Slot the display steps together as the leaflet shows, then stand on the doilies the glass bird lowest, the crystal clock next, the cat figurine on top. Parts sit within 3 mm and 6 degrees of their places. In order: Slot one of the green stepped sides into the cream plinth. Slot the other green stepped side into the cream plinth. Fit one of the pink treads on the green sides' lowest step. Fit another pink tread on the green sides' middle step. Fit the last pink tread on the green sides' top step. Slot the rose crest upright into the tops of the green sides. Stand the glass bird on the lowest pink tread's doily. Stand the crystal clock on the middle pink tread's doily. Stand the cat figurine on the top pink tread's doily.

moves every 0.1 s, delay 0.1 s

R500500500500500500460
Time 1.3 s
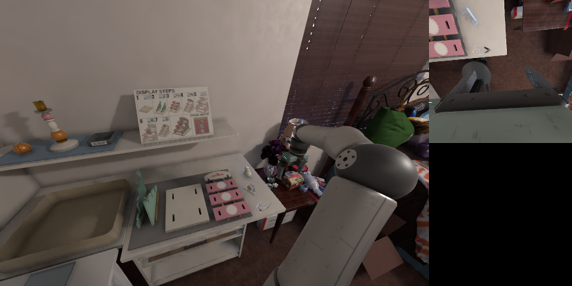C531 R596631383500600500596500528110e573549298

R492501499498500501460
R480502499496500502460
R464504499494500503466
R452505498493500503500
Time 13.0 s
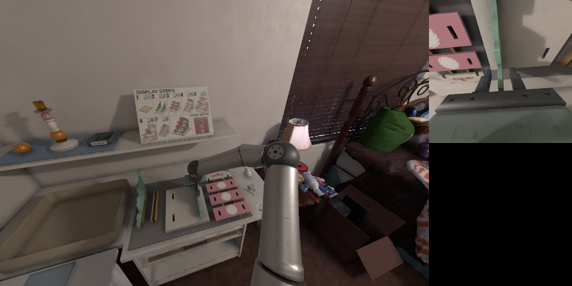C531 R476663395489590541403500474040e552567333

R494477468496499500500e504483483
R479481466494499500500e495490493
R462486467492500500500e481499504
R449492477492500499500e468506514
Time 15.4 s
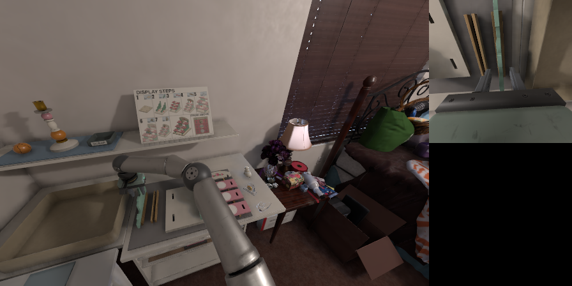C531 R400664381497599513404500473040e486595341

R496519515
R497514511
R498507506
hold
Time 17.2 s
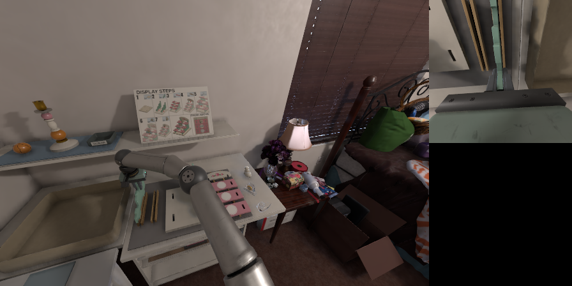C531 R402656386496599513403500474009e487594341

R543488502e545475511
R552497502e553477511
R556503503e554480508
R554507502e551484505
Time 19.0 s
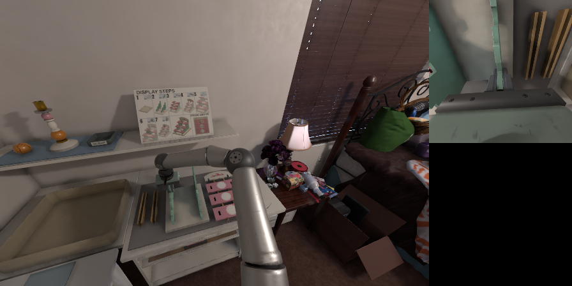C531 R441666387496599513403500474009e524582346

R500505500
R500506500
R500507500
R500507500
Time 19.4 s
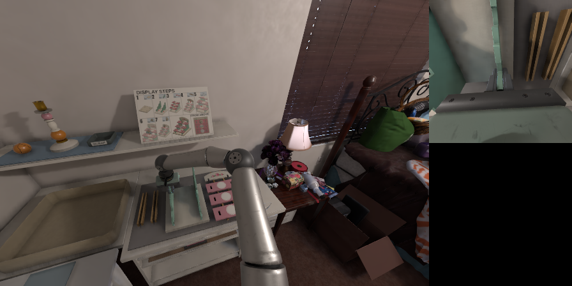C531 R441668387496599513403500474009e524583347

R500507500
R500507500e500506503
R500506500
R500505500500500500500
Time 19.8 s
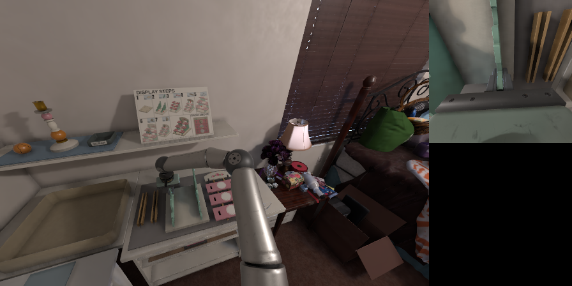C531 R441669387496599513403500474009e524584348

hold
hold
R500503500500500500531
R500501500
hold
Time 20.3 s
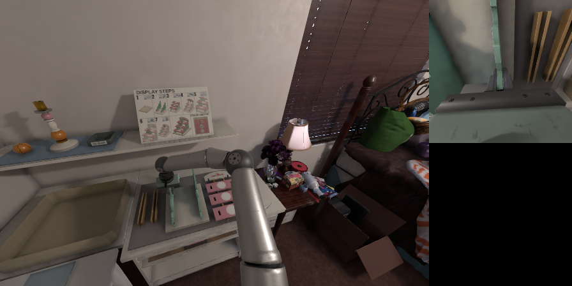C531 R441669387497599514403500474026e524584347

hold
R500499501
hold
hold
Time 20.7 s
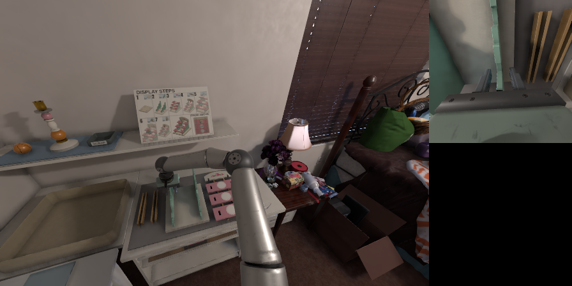C531 R441669387496599514403500474040e524584347

hold
R502492493500500500540
R505483486500501500540
R511476481500503500536
R519475480499508501500
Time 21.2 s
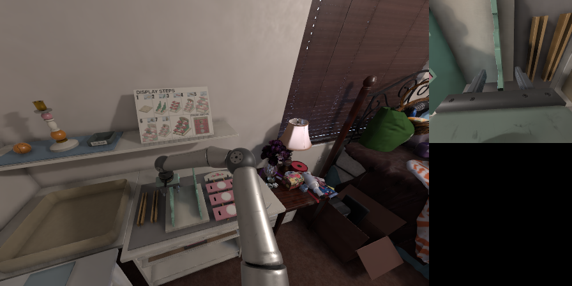C531 R443664383497599514403500475084e527578344

R534480485498517501500e530476485
R547488491497525501500
R554495495496528502500
R556497494497529502500
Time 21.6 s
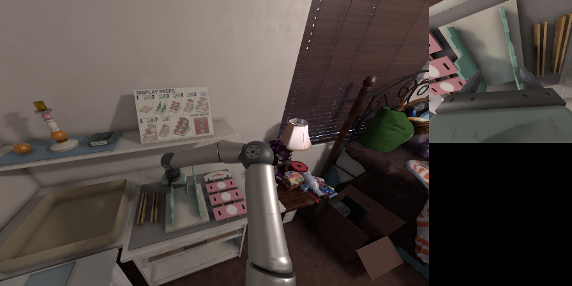C531 R460657377498599512400498504084e541568336

R556500494497528501500
R555504494497527501500e531486478
R555506495497527501500e530489479
R555508495497526501500
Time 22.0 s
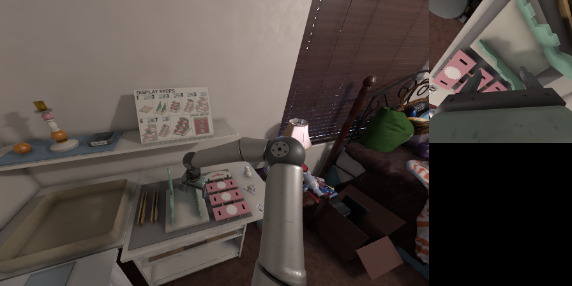C531 R484658375500600508411496545084e555560326

R553512495497527501500
R552518496497528501500
R550523496497529501500
R548526497497529501500
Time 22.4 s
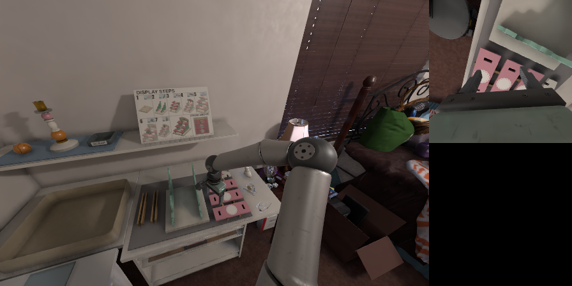C531 R508664373500600504438497578084e564557318

R543527497498526500500e514505497
R536526498498522500500
R522523498499515500500
R509518500500506500500
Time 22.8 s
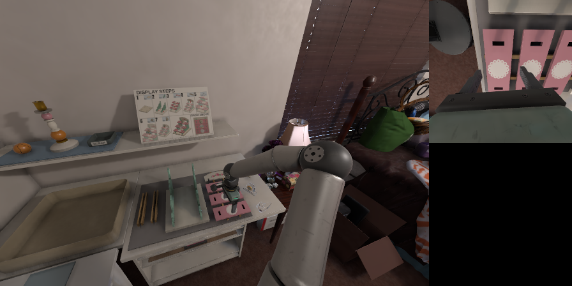C531 R525676372500600500471500596084e569560318

R502510500500501500500
hold
R500500500
hold
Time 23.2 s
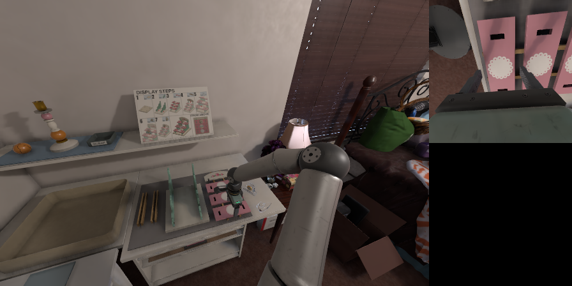C531 R526680371500600500473500596084e569561319

hold
R500508500
R500517500
R499519500
R499516500
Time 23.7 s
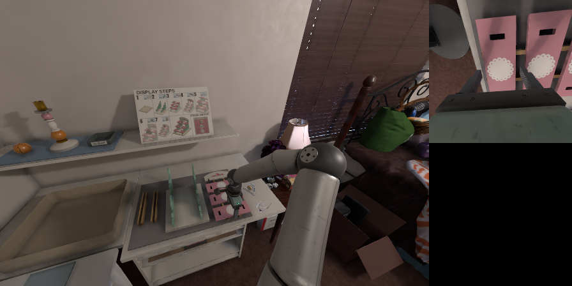C531 R526684371500600500473500596084e569564322

R500509500
hold
R500500500
hold
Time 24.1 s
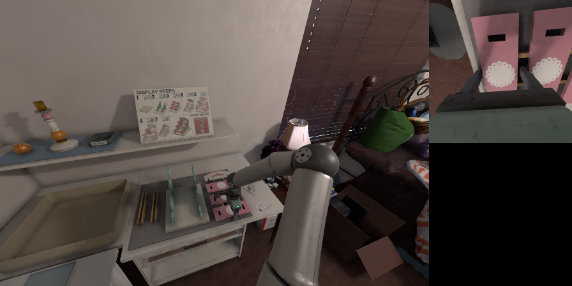C531 R526688372500600500473500596084e569565324

R500500500500500500460
R500500500500500500460
R500500500500500500460
R500500500500500500490
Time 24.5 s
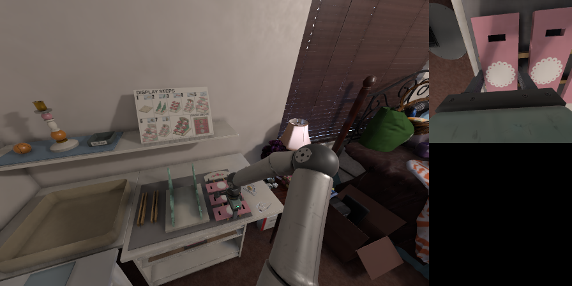C531 R526688372500600500473500596069e569565324

R500500500500500500490
R500500500500500500490
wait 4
R499488500
R494476498
R480471492
R464471488499500501500e486485491
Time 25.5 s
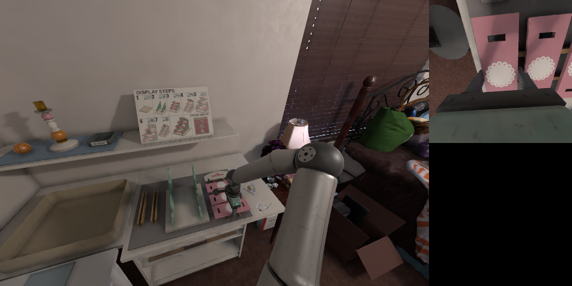C531 R522679370500600501473499596069e566560320

R454472485e481487495
R449476485e476488498
R445483486e472492504
R444490488
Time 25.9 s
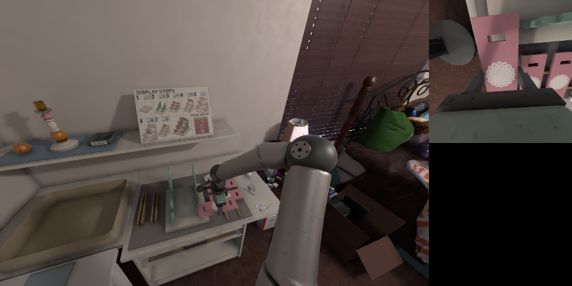C531 R500669364499600500473500596069e556555319

R443496490
R443501491500501500500
R447505493
R453508495
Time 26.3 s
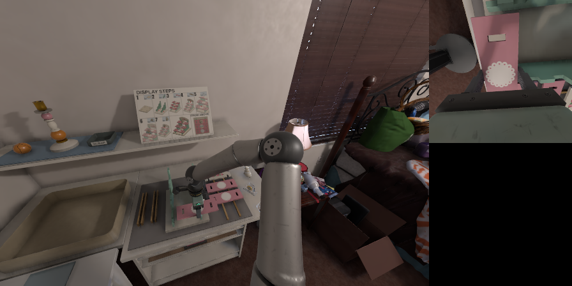C531 R476669360500600500474500597069e540556326

R469511502500500500500
R485511508e489514514
R495507507e497509509
Re500503503
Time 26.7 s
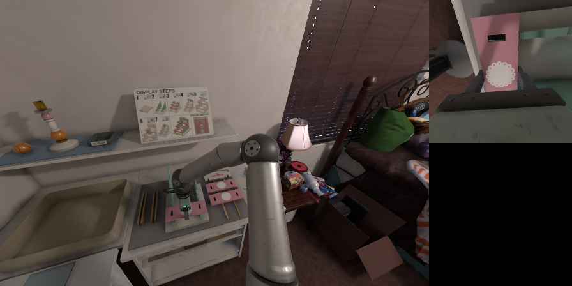C531 R466673362500600499474501597069e534562332

hold
hold
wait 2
R500501500
R500502500
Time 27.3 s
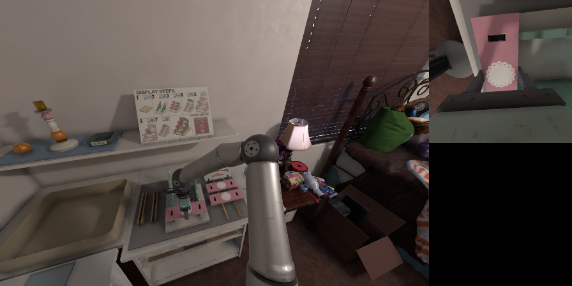C531 R467673362500600500474500597069e534562332

R500504500
R500505500
R500505500
R500505500
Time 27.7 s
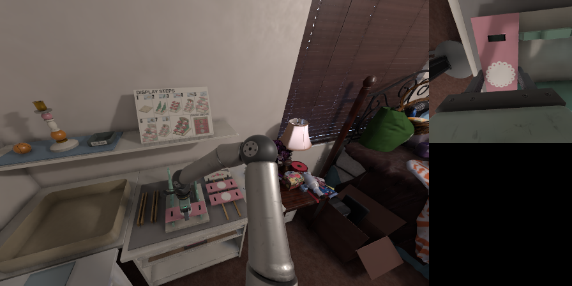C531 R466675362499600500474500597069e533563333

R500507500
R500509500501500499500
R499510500
R498507499
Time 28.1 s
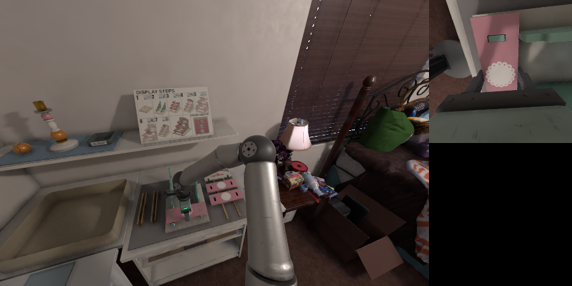C531 R467677362500600501474499597069e532563333

R500508500
R500510500
R500510500
R500500501500500500500
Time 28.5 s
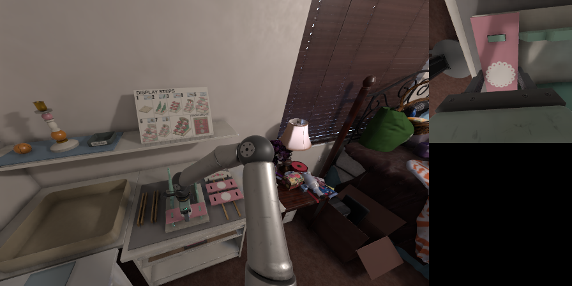C531 R466678362500600501474499597069e531563334

R500500500
hold
hold
hold
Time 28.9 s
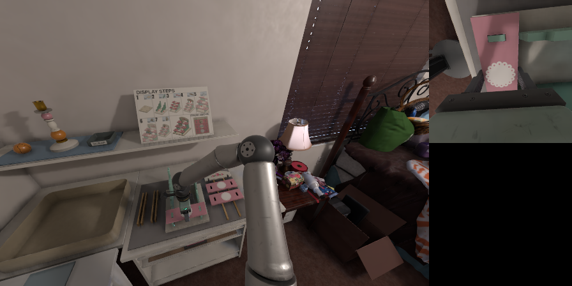C531 R467677362500600501474499597069e532563333

hold
R500501500499500500515
hold
hold
hold
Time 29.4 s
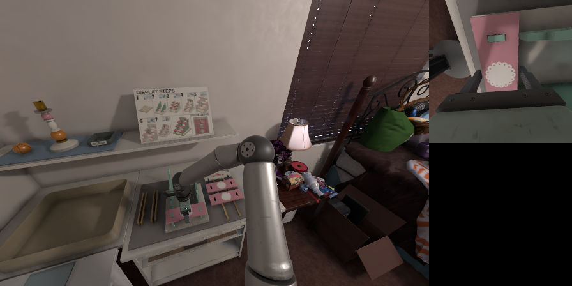C531 R467678362500600500474500597084e532563334

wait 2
R501488501
R503477503
R512469510
R522466520
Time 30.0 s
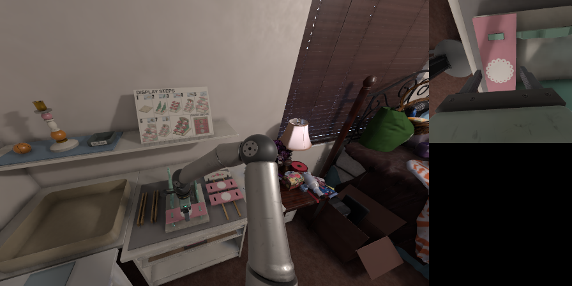C531 R468671363500600500474500597084e535560330

R531467526
R536473528e528495490
R543486529e529501495
R547499529e527505499
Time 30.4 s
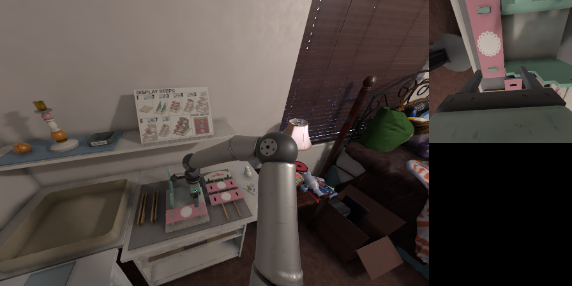C531 R482658374500600500474500596084e547557325

R547511527e525509503
R546519524e524513505
R545525523e523516507
R543529521
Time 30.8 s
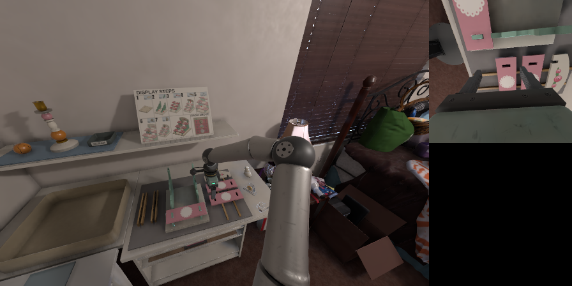C531 R503664386500600500474500596084e558563328

R539529519
R534527516
R521523510
R509519504
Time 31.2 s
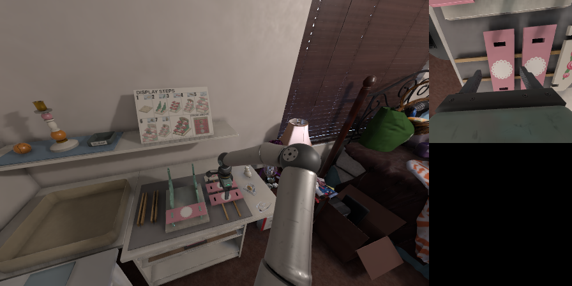C531 R519676393500600499474501597084e564570331

R502511501
hold
hold
hold
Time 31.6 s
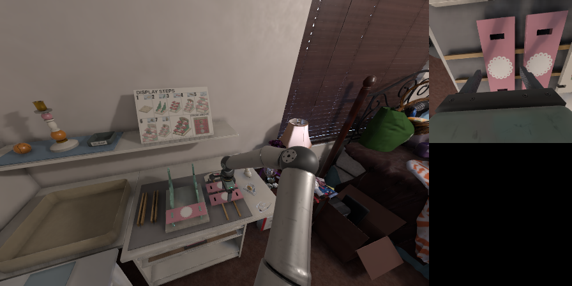C531 R520680394500600500474500597084e564572332

hold
R500508499
R500517499
R500519500
R500516500
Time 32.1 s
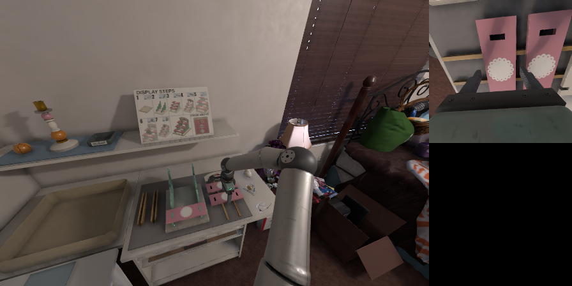C531 R520685393500600500474500596084e564574334

R500509500501500501500e504507503
hold
R500500500500500500500
hold
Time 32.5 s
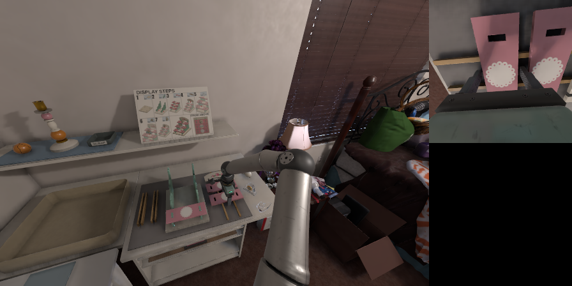C531 R520688394500600500474499596084e565576335

R500500500500500500460
R501500500500500500460
R500500500500500500460
R500500500500500500490
